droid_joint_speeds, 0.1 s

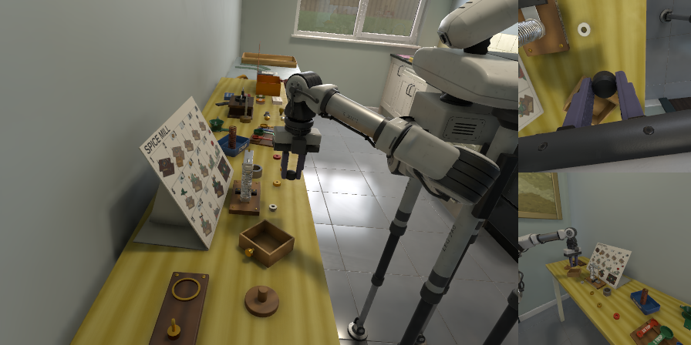R joints -85 107 66 118 63 101 -136, 592 141 1012, 0 0 -100, -99 -12 0, 27. Torso joints 547. Camera 664 874 1402, 1 -88 -48, -99 -6 8

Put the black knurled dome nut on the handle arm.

[0.40, 0.37, 0.06, -0.57, -0.19, 0.04, -0.85, 1.00, -0.005]
